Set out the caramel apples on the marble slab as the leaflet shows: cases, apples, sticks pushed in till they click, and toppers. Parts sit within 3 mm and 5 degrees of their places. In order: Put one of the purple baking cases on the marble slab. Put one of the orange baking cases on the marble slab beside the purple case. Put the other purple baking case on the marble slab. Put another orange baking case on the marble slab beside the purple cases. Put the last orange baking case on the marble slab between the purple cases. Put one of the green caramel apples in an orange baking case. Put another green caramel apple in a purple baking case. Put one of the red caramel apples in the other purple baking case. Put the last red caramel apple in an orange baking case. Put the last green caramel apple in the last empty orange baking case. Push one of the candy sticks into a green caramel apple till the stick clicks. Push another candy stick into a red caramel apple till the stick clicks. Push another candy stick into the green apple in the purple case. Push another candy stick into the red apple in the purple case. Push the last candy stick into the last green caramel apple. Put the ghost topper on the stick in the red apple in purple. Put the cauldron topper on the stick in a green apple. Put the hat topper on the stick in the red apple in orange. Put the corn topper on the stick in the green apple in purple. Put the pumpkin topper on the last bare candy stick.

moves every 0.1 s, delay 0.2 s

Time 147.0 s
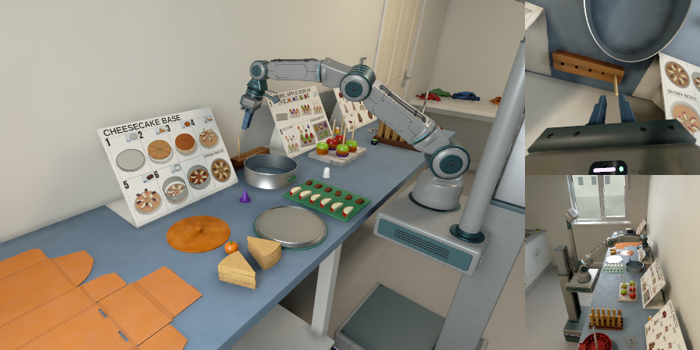C524 R481593564474596508471500404021e574542521

hold
R500501500
R500500501
hold
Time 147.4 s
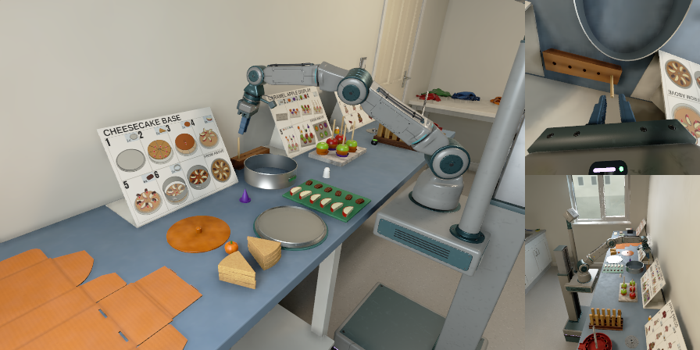C524 R479596563474596508470500405021e574542520

hold
hold
R494504503
R488509505
R488520505
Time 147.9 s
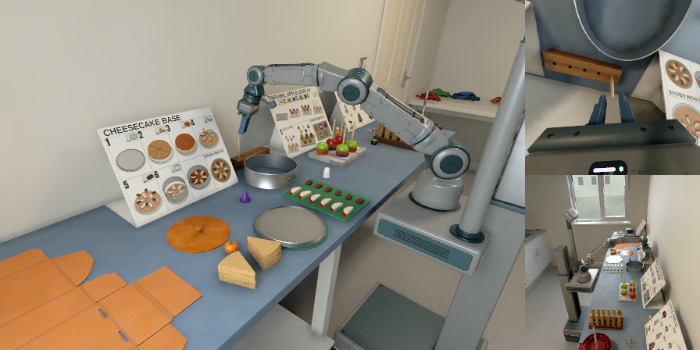C524 R479596563474596508470500405021e573543521

R492526503
R497525501
R499520501
R500513500
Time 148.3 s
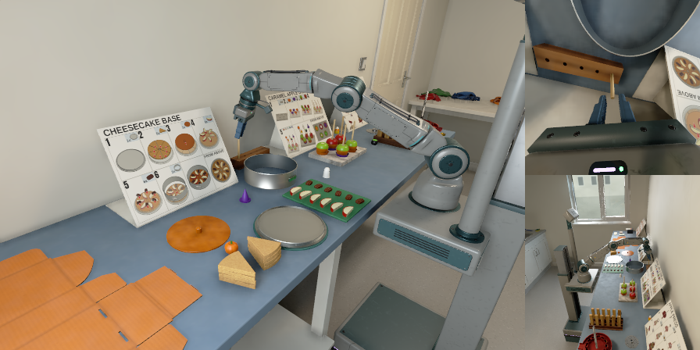C524 R475604565474596508470500405021e570550523

R500506500500500500478
R500503500
R500502500
hold
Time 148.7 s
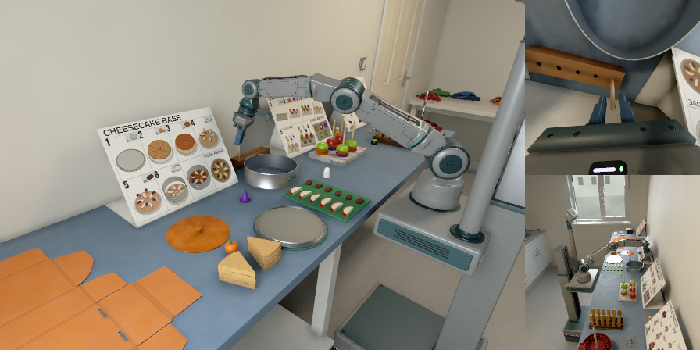C524 R475609565474596508470500405007e570550523

hold
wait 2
R500493500
R501483500
R503471501
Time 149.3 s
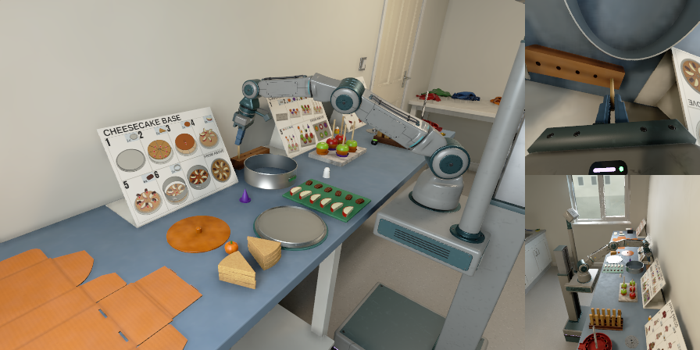C524 R475609565474596508470500405007e570550523

R508466502
R523470508
R539478515
R551483519
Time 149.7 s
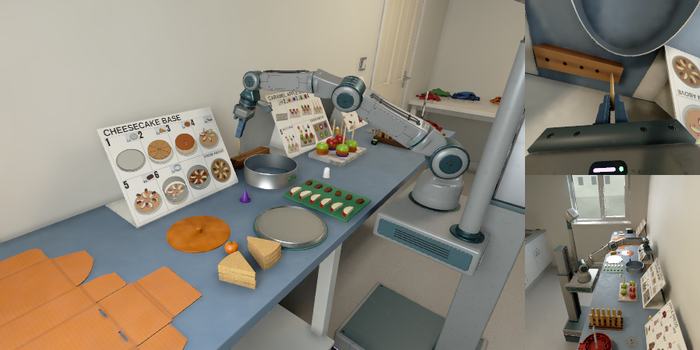C524 R477598565474596508470500405007e573544523

R554487519e535456492
R554490518
R554490517
R554490519
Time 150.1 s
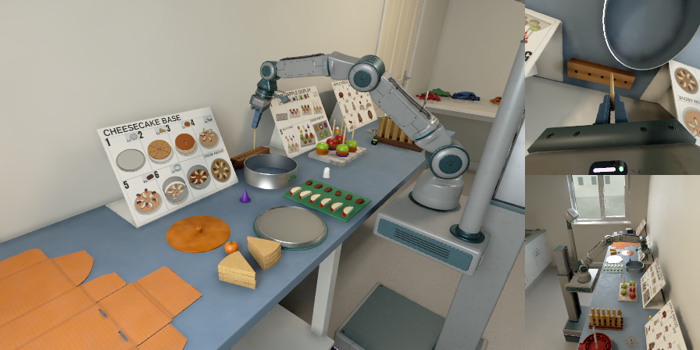C524 R497592573473596508470500405007e587526521

R554492519
R554493519
R554493518
R555492518
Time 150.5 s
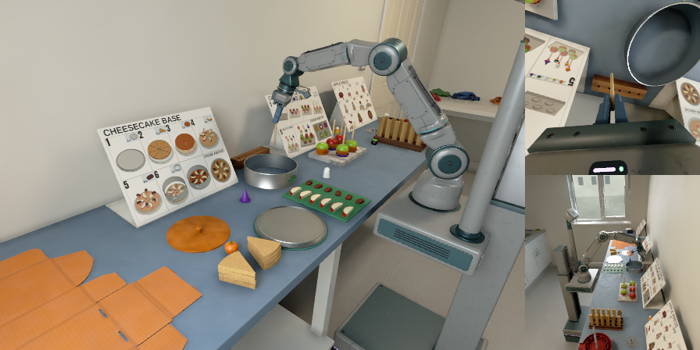C524 R518588580473596508470500405007e601515521

R555493518
R554493518
R553493518
R554493518
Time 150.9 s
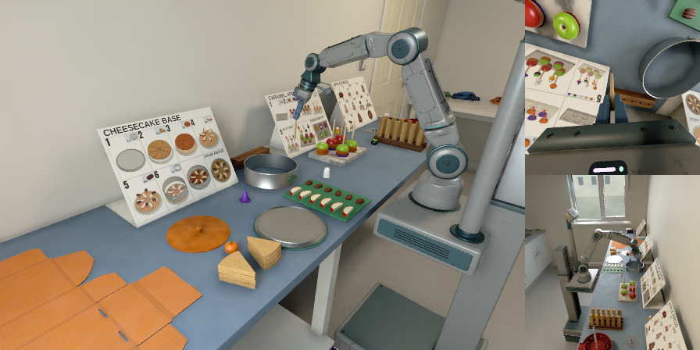C524 R540585588473596508470500404007e615508521

R554493518
R551495517
R546497516
R536501512
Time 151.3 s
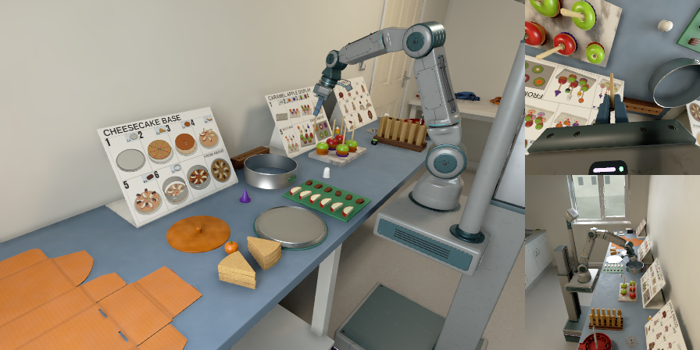C524 R561583596473596509470500404007e625504521

R525505508
R512506504
R505505502
R501503501
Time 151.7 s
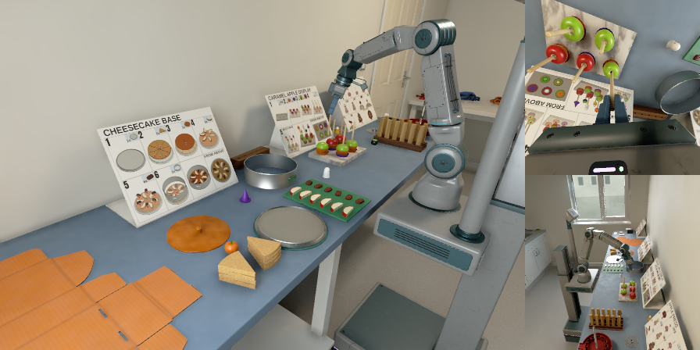C524 R574584600474596508470500404007e629503521

hold
hold
hold
R493504502
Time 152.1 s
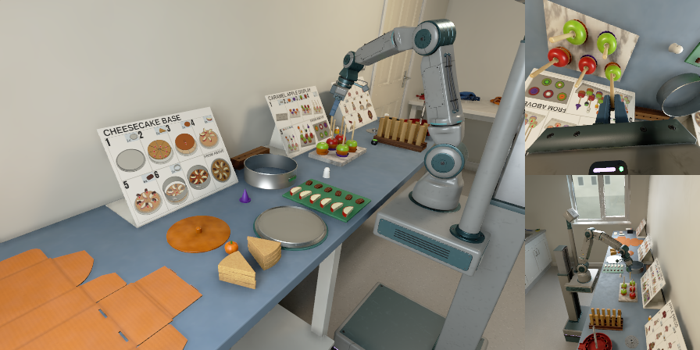C524 R575585601474596509470500404007e629503521

R486509504e485505505
R482516504
R485519503
R492518502
R497515501
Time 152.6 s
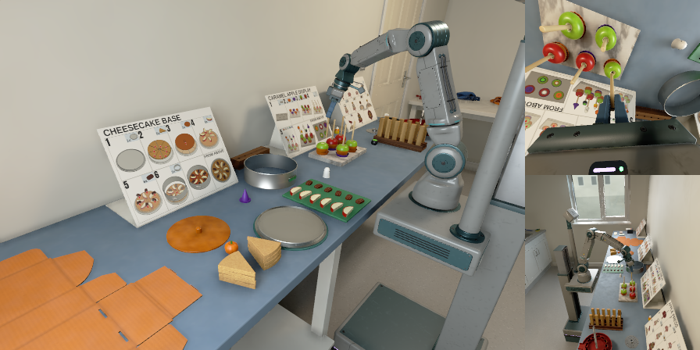C524 R569589602474596508470500404007e623506524

R500514500
R500513500
R500515500
R500517500
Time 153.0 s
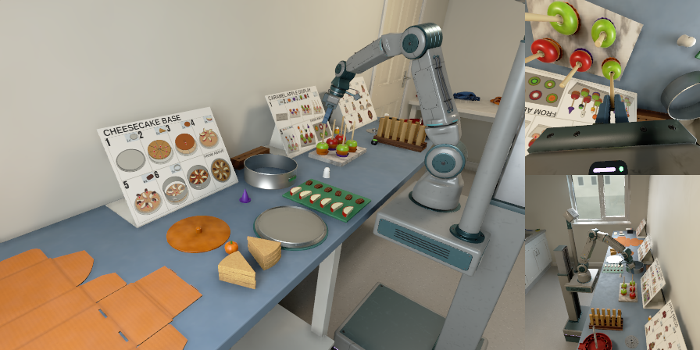C524 R568595602474596508470500404007e621507526

R501518500
R501516501
R500515501
hold
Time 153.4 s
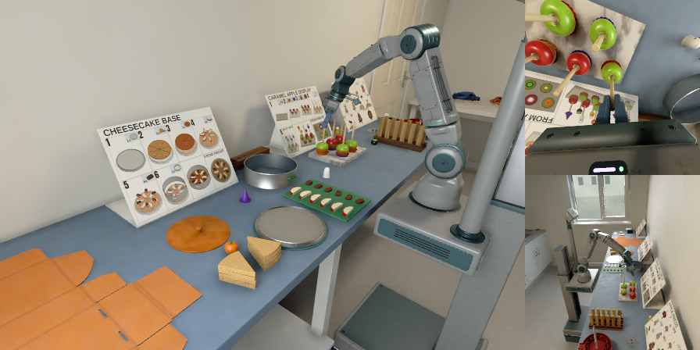C524 R568600602473596509470500404007e620507527

hold
R500501500
R500495500
R500494500
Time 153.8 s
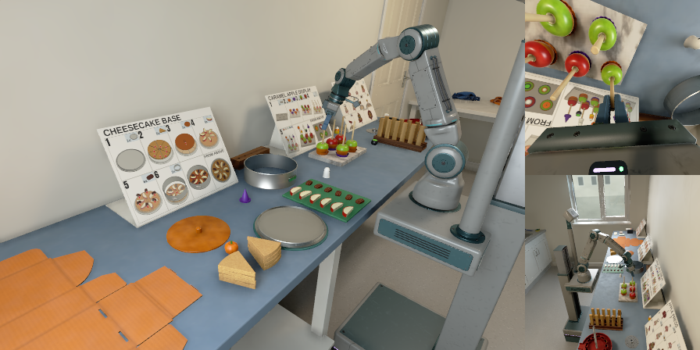C524 R568601602473596508470500404007e620508527

hold
hold
hold
hold
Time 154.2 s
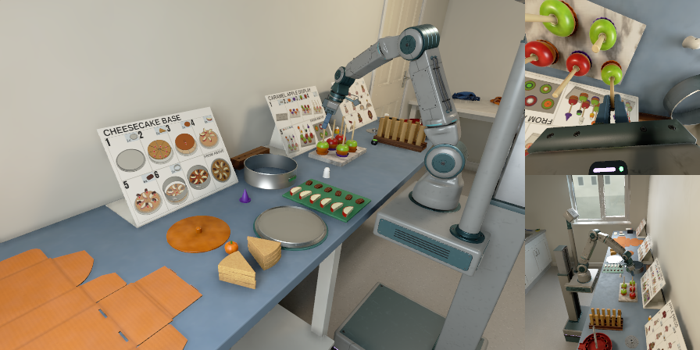C524 R568600602474596508470500404007e620507527

R501501500
R501503500
R501504500
R500503500500500500515
hold
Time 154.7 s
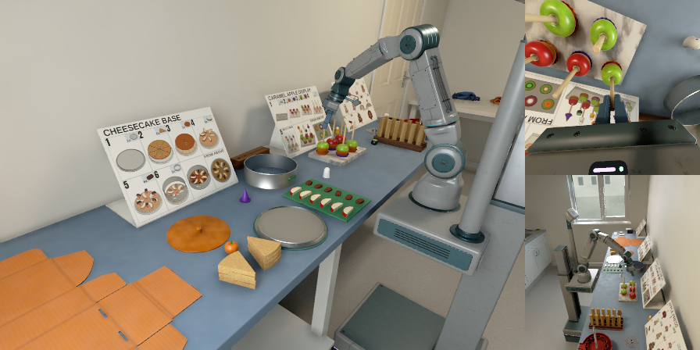C524 R568600602474596509470500404007e620507527

hold
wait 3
R500492500
R500483499
R500474494499501499500
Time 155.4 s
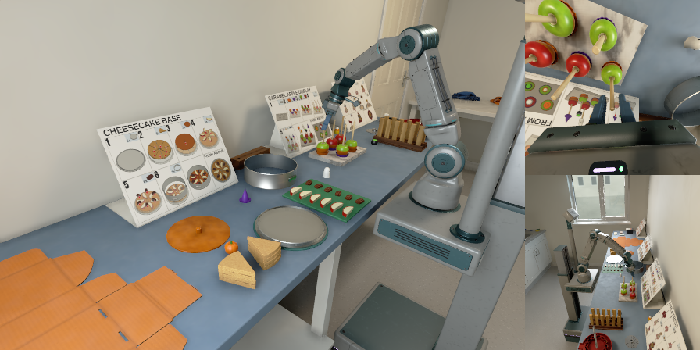C524 R568601602474596508470500404022e620507527

R499471485499501498500
R497477469499502496500
R497486453498503495507
R496494444498504494500
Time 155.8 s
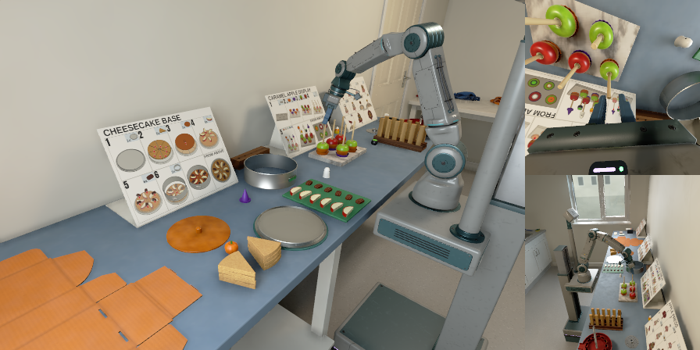C524 R568591598475597508469500405022e624504521

R496497443498504494507
R496500443497504494500
R496504444497504495506
R497513447497504495500
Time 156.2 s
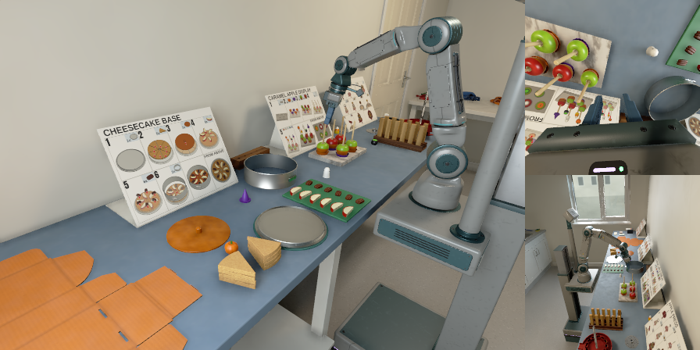C524 R567588576484598507464501407036e632500511

R497523450497503494500
R498535459497503494500
R499544469497504494500
R500548480497504495500
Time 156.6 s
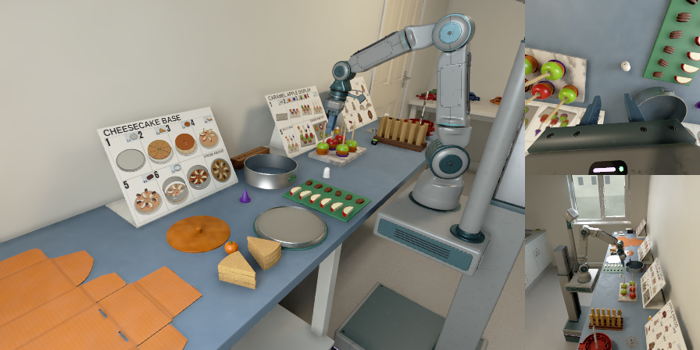C524 R566595556492600504460500409042e634500507

R500546488497503496500
R501537494498502497500
R501527497499502498500
R501516499
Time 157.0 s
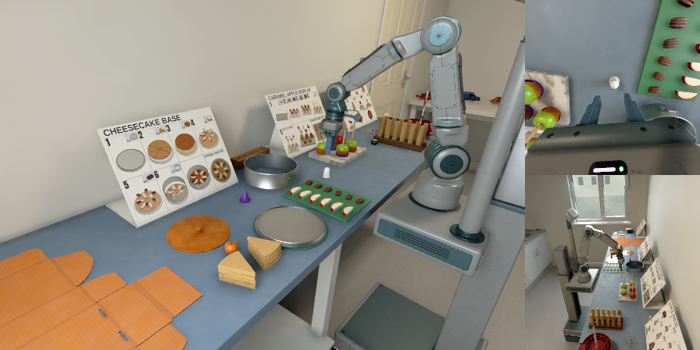C524 R566613548499600501455500411042e623502509

R501509500
hold
hold
hold
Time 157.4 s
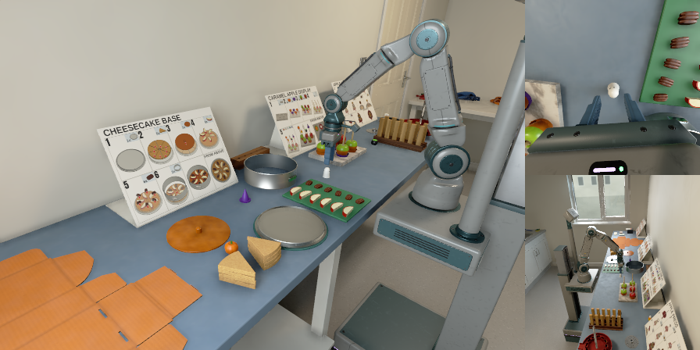C524 R566620548500600500454500411042e620504510

R498506500
R498513500
R498521500
R500525500e481509503
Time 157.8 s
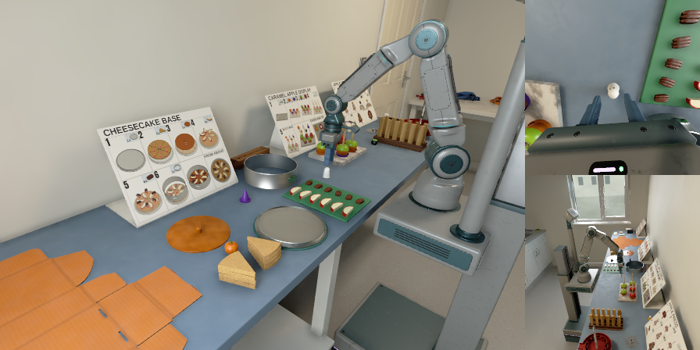C524 R566622547500600500454500411042e618504510

R501522500
R500516500
R500509501500500500500
R500505501500500500460
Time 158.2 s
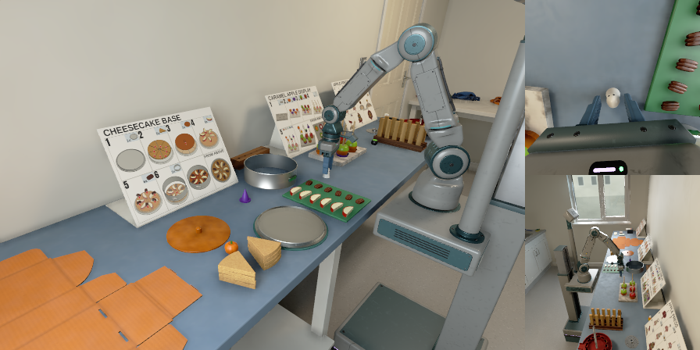C524 R566630547500600500454500411042e612507511

R500503500500500500460
R500502499500500500467
hold
hold
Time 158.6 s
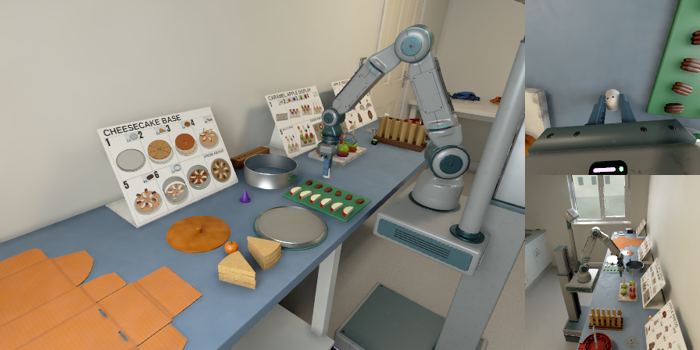C524 R565632548500600500454500411023e611508512

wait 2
R500493501
R500484503500501500500
R503474513500503500500
R506470524500505500500
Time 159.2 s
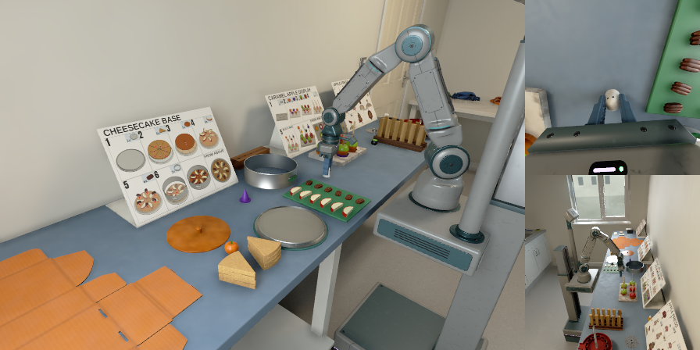C524 R565629548500600500453500411023e613507511

R508468535500506500500
R509467541500507500500
R510468544500507500500
R510469545500507500500
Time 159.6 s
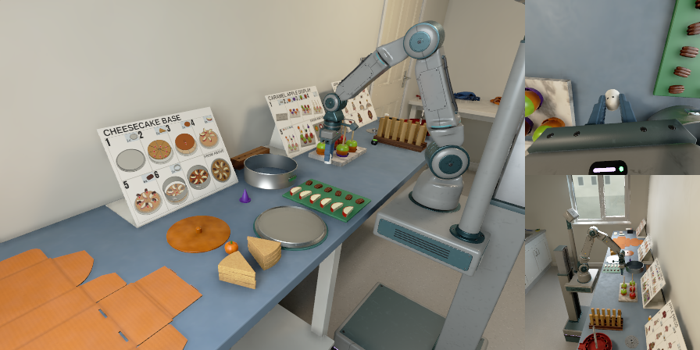C524 R568617560500600500447500415023e619505513

R511470544500507500500
R511471544500507499500
R511471545500507500500
R510471546500508500500
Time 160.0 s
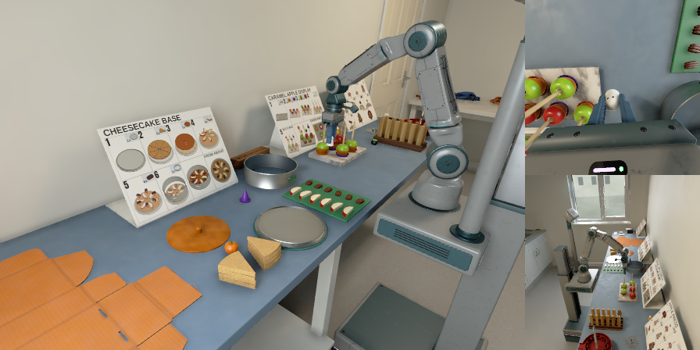C524 R572604578500600500439500421023e620505517

R510471546500507500500
R510471545500507500500
R510472545501507500500
R511472545501507500500
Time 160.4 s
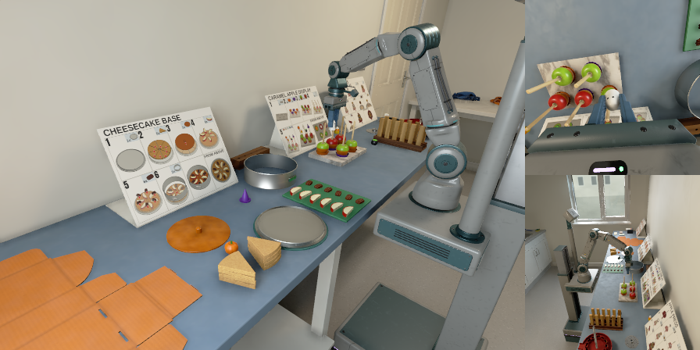C524 R576592597500600499431500428023e618508525

R510474543500507500500
R509478539500506500500
R507487530500504500500
R505495521501503500500
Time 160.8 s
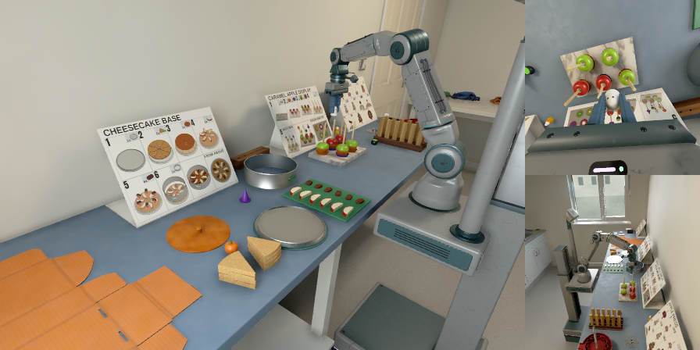C524 R580582614500600499424500435023e615513534

R503501512
R501502505e495503503
R500502501
hold
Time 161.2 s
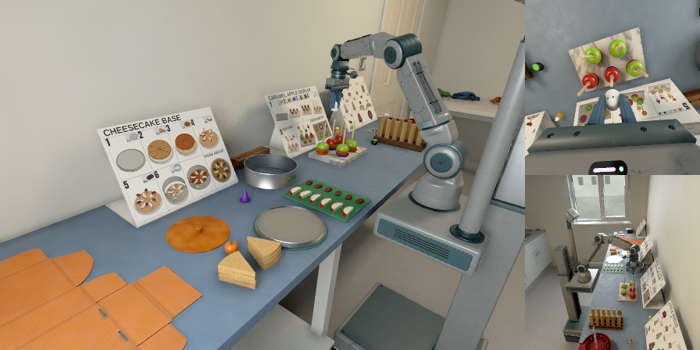C524 R582581620500600500422500437023e613515539

hold
hold
hold
R502507498
R505514496
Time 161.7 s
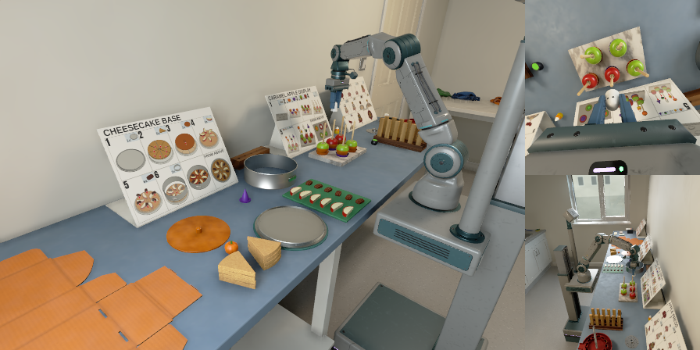C524 R581581620500600500423500437023e613515538

R505521495
R504522496
R502519498
R501513500
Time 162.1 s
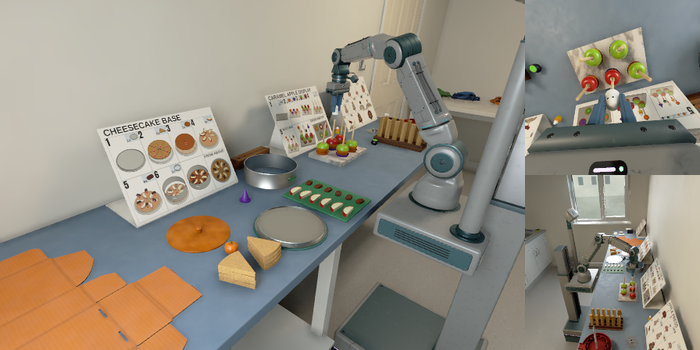C524 R583587618500600500423500437023e613515537

R500510500
R500509500
R500508500
R500506500500500500519
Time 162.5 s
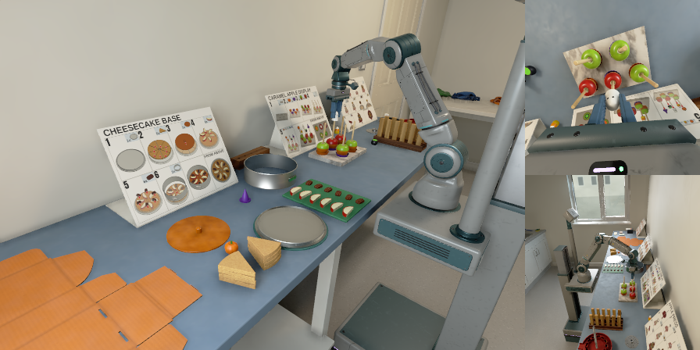C524 R583593618500600500423500437023e612515538

R500504500
hold
hold
hold
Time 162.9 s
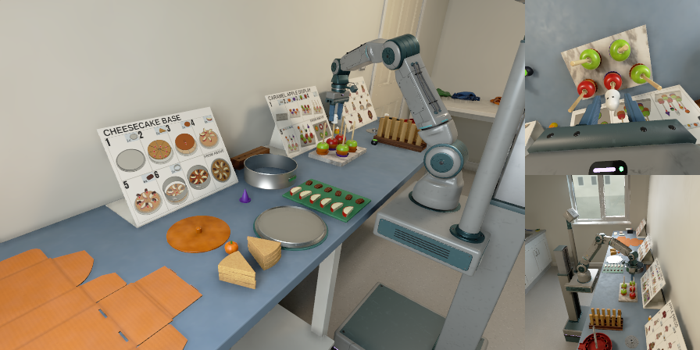C524 R583595618500600500423500437042e612516538

hold
R500492500
R501482501500501500500
R505470503500504500500
R513465507500508500500
R528474515500511500500
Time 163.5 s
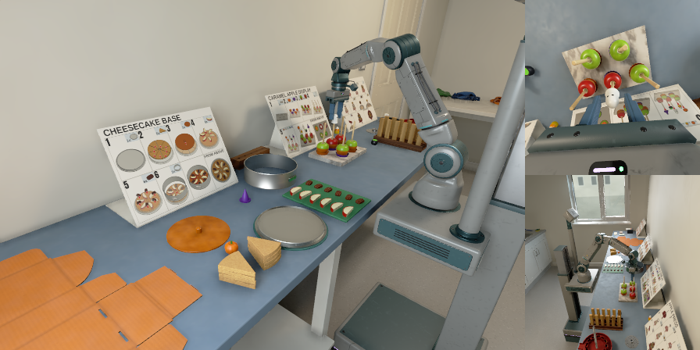C524 R583590618500600500422500437042e613515538

R542487523500512500500
R549497527499513500500
R551500527499513500503
R550501527500513500500
